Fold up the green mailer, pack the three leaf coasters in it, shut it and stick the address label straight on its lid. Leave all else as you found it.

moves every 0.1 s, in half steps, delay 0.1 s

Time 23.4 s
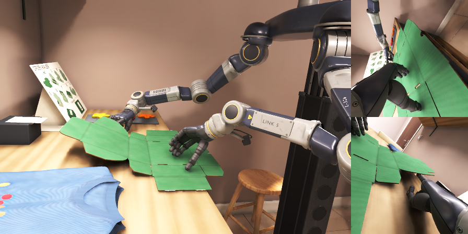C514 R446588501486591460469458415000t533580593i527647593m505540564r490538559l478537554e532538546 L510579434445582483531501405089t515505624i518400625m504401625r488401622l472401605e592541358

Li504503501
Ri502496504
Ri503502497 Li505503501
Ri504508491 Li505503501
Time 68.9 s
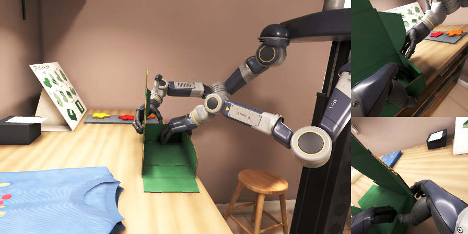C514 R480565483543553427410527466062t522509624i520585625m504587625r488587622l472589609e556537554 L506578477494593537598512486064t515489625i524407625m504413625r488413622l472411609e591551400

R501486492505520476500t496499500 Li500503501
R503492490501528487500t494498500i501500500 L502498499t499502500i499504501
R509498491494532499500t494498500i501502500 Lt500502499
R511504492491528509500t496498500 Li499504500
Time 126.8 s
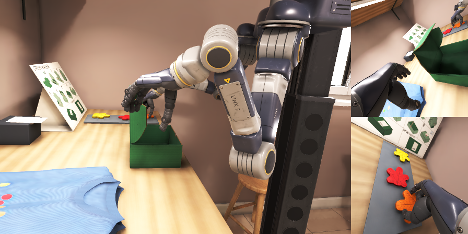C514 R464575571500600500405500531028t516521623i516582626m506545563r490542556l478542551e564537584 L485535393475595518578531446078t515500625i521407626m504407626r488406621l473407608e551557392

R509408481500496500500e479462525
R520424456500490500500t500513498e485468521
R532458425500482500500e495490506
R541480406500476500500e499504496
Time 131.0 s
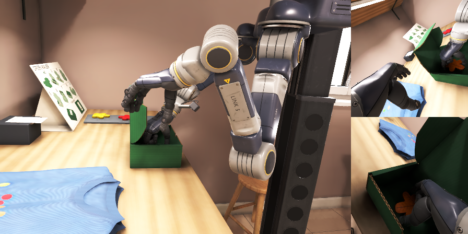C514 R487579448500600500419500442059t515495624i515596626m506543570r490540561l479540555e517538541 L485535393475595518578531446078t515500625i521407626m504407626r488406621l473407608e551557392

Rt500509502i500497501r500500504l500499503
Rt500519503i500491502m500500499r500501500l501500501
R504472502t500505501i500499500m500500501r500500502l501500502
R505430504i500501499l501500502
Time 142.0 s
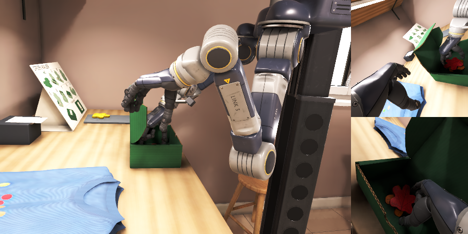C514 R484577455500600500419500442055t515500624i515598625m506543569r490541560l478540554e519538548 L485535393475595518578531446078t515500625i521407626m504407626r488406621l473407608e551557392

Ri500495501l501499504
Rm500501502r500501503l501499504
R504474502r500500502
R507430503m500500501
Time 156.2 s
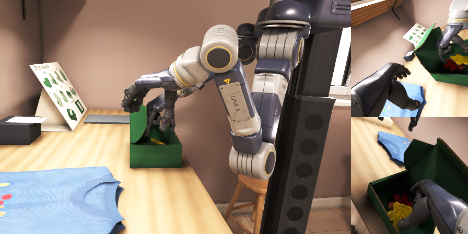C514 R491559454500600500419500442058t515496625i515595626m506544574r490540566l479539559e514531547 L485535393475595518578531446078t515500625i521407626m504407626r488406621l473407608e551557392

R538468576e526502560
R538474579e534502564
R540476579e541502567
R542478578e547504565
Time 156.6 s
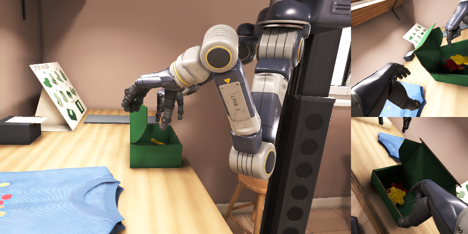C514 R499552471499600500419499442055t515499624i515595626m506544574r490540566l479539559e521531561 L485535393475595518578531446078t515500625i521407626m504407626r488406621l473407608e551557392

R532484561e539502551
R516494528
R505500506
hold
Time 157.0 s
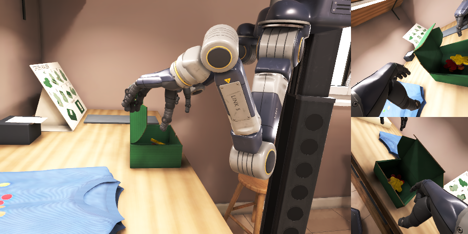C514 R504549481500600500419500442055t515499624i515595626m506544574r490540566l479539559e527532567 L486535393474595518578531446078t515500625i521407626m504407626r488406621l473407608e551557392

hold
hold
B499500501
B492501507
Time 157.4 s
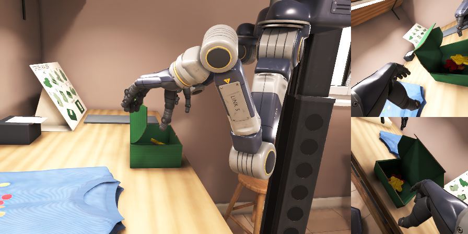C514 R504549481500600500419500442055t515499624i515595626m506544574r490540566l479539559e526532567 L485535393475595518578531446078t515500625i521407626m504407626r488406621l473407608e551557392

B478502518
B463502529
B452503538
B446503543
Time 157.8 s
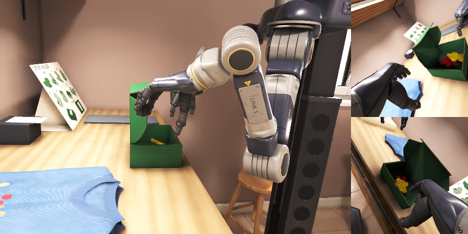C514 R515549474500600500423500437055t515499624i515595626m506544574r490540566l479539559e533532560 L502536385474595516582531451078t515500625i521407626m504407626r488406621l473407608e573557388

B445503544
B450502541
B459502534
B471502524
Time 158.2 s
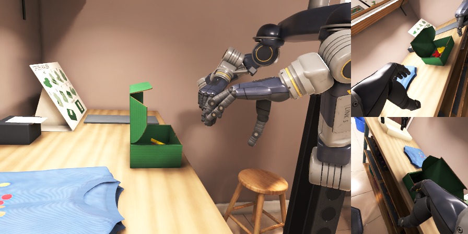C514 R538549463500600500431500428055t515499624i515595626m506544574r490540566l479539559e543532552 L535535374471595513587532461078t515500625i521407626m504407626r488406621l473407608e599557385

B485501512
hold
hold
hold
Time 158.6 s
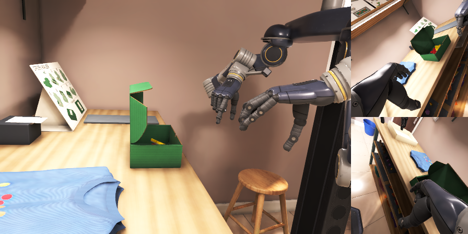C514 R546549460500600500434500425055t515499624i515595626m506544574r490540566l479539559e547532549 L548535371471595512588532465078t515500625i521407626m504407626r488406621l473407608e612557385

hold
hold
hold
hold
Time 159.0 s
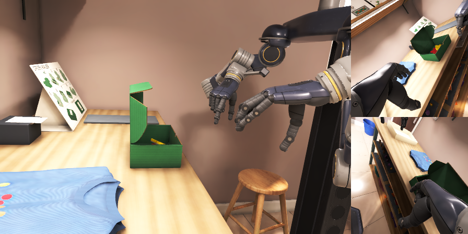C514 R545549460500600500434500425055t515499624i515595626m506544574r490540566l479539559e547532549 L547535371471595512588531465078t515500625i521407626m504407626r488406621l473407608e611557385

hold
hold
Rt500498500i501502500m500500507r500500502
Rt500494500i503506500m499508528r500497515l501498509
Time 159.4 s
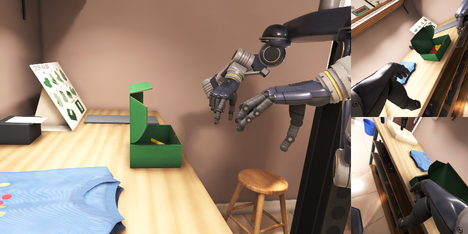C514 R545549460500600500434500425055t515499624i515595626m506544574r490540566l479539559e547532549 L547535371471595512588531465078t515500625i521407626m504407626r488406621l473407608e611557385

Rt500491499i505509499m498535546r498515543l500503531
Rt500491499i505508499m498558541r496551552l496531547
Ri503505499m499552521r497565536l493561534
Rm500527503r500544512l492560510
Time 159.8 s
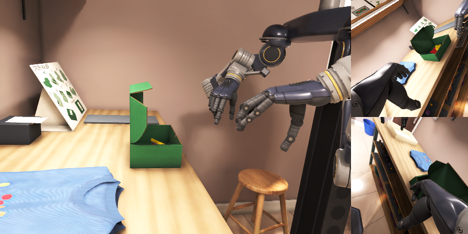C514 R545549460500600500434500425092t515489623i521605624m504587625r487570620l477555603e547532549 L547535371471595512588531465078t515500625i521407626m504407626r488406621l473407608e611557385

Rm500511499r501519499l497535494
Rr500510498l499512494
hold
hold
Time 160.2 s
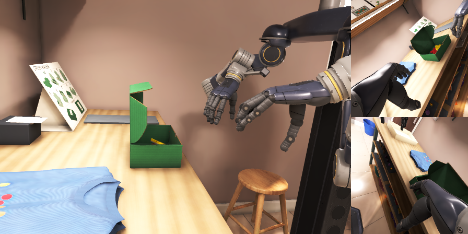C514 R545549460500600500434500425096t515488623i521606624m504606625r487605622l472603603e547532549 L547535371471595512588531465078t515500625i521407626m504407626r488406621l473407608e611557385

R470492530494502499500t500511501i500495501m500493500r500493500l500497502 L473500514505502496500t500495500i500504500m500505500r500506500l500505502
R435486557490504497500t500517501i500488501m500487500r500487500l501492505 L444502528510506493500t500489500i500510500m500511500r500512500
R420486570488504497500t500515501i500486501m500487500r500488500 L433502536510506490500i500510500l500505501
R422486569488504497500t500513500i500488500m500487500r500488500l501493503 L433502536510506490500t500497500i500503500m500505500r500505500l500504500
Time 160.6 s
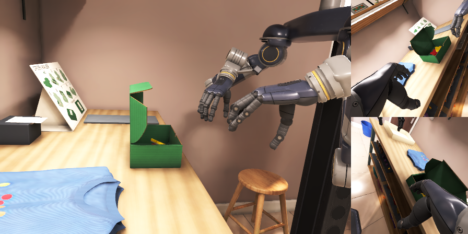C514 R538548466501600497433498426086t515498624i521599625m504599625r487599622l472601604e553532558 L541536373474595516588530464068t515495625i521412626m504412626r488412621l473411609e608556383

R423486568489506498500t500506500i500489500m500488500r500488500l500493503e550496548 L435504533510506493500t500498500i500503500m500502500r500502500l500503500
R424486565490506497500t500506500i500496500m500495500r500490500l500491503 L435504530510506493500i500501500l500502500
R424486565490504497500i500495500m500495500r500495500l500490502 L433502531511506492500t500490499i500506499m500504499
R424486565489504498500t500503500i500499500m500499500r500498500 L433504534511506492500t500499500i500500499m500501500
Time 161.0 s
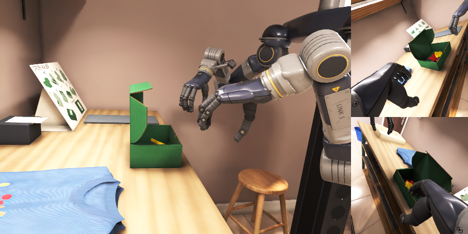C514 R519544482504599487430494429060t515510624i521585626m504585625r487583622l472588609e566532570 L524537382484595526589525462056t515489625i521418626m504418626r488418621l473415609e598551380

R422486566489506498500t500511499i500494500m500497500 L435504533510504493500t500490499i500506499m500503499
R425484567490506497500t500502500i500499500m500499500 L436504531510504493500t500503500i500498500m500498500
R425484564489504495500t500510499i500493500m500495500e491482509 L435504533510506493500
R422486559488504497500t500495500i500500499m500499500e484480505 L435502533511506492500
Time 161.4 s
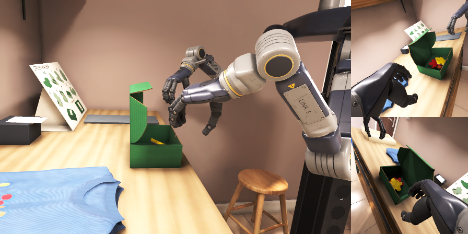C514 R501541497506598479427490432050t515517624i521581626m504582625r487582622l472584609e567530573 L509538390492594534589522460049t515484624i521421625m504420625r488418621l473416609e588546379

R414490545486500495500i500501500e466478490 L433502531511506492500
R409492524484496492500e445474475 L435504530510506493500
R408496492483490490500e428470458 L436504531510504493500
R409502467482486488500e415466441 L436504531511504492500
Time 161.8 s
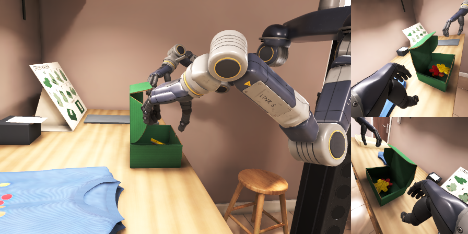C514 R484539505511595469427486433053t515513624i521581625m504581625r487582622l472584609e560526570 L496539397499591541588520457054t515487624i521419625m504418625r488418621l473416609e580540379

R418504455483486487500 L441504528510506493500
R428504456485486489500 L446502524508504494500
R451502466488490494500 L462500520506502495500
R481500484 L485498511
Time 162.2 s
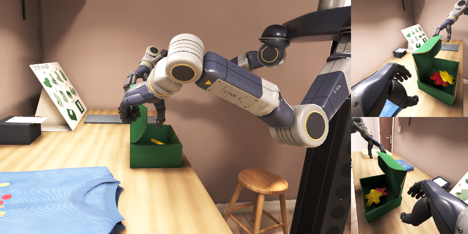C514 R464540495525587458435483426054t515513624i521582626m504581625r487582622l472584609e540516552 L481540404508587548588517455054t515488624i521419625m504418625r488418621l473416609e567529382

R500498497
hold
hold
hold
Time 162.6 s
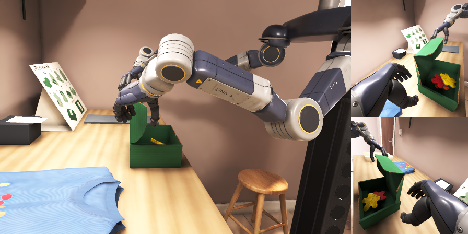C514 R463540494525587457435482426054t515513624i521582626m504581625r487582622l472584609e539516552 L480540405508587549588517455054t515488624i521419625m504418625r488418621l473416609e567529382

hold
R503500498 L500500497
R505500496
hold
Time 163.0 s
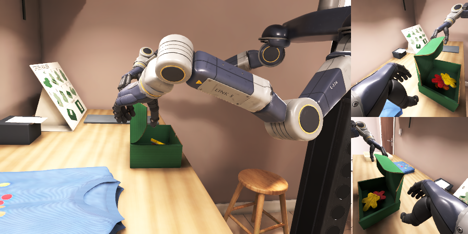C514 R463540494525587457435482426054t515513624i521582626m504581625r487582622l472584609e539516552 L480540404508587549588517455054t515488624i521419625m504418625r488418621l473416609e567529382

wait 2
Lt500501500i500499500m500501500
Lt500506501i499493502m500510497r500506499l500502500
Lt500515501i497484501m501529480r501526488l502518498
Lt500520499i495480498m501535461r502538469l505538484
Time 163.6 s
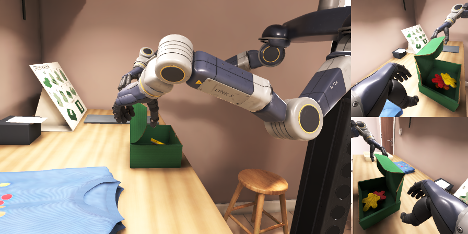C514 R463540493525587457435483426054t515513624i521582626m504581625r487582622l472584609e539516552 L480540404508587549588517455057t515491625i520413626m504425623r488422621l473418610e567529382

Lt500518498i495484497m501524457r502533455l506541462
Li498491498r502515459l504525457
Li499497499m501501489r501503477
Lm501501496
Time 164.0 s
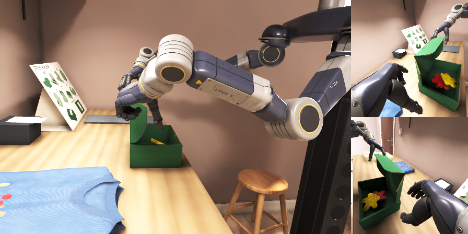C514 R463540493525587457435483426054t515513624i521582626m504581625r487582622l472584609e539516552 L480540404508587549588517455072t515512623i516394624m506456577r490460571l479462568e567529382

Lr500500498l501500497
L525504504494504502500t500490501i500505501m500500498r500500499l500499496
L569510510481510504500i500505501
L595516515472512506500
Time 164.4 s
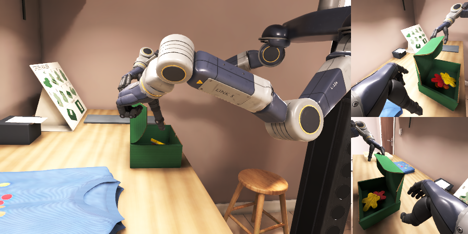C514 R463540494525587457435483426054t515513624i521582626m504581625r487582622l472584609e539516552 L481540405508588547587517453067t515510624i515399625m506457575r490460567l479462562e568530382

L596516524469514508500e555552497
L574520548470514507500e539538506
L538522576473514507500
L506524594474516509500
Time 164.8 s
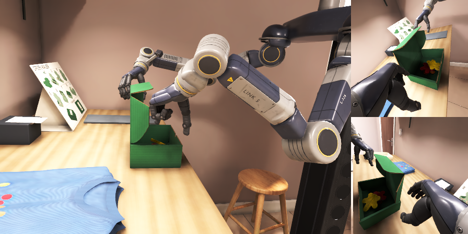C514 R463540493525587457435482426054t515513624i521582626m504581625r487582622l472584609e539516552 L501545412506597523581509441056t515502624i515407627m506456574r490460566l479461560e580543384

L490522601477514509500
L484520603479512508500t500494501i500497499r500500499
L482520602480512510500t500499500i500495498
L480524596483510510500i500496498
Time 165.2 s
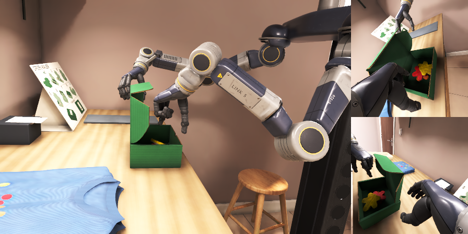C514 R463540494525587457435483426054t515513624i521582626m504581625r487582622l472584609e539516552 L498551434501600504573503432053t515500624i515407627m506456574r490460566l479461560e574543391

L480532588484508509500
L480542574487504507500
L481550558492502506500
L487556539495500504500
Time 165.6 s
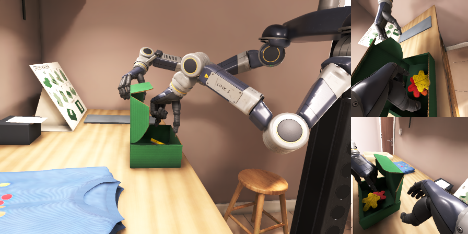C514 R463540494525587457435482426054t515513624i521582626m504581625r487582622l472584609e539516552 L493559452495600493570498428055t515501624i515407627m506456574r490460566l479461560e570542399

L496558515t500496501e509512506
L502552499t500487502i500504501m500500498r500499498l500499498
L502542496t500480501i500513501m500500497r500500497l501500497
L503528498t500481500i500514501m500500497r500500497l501500497
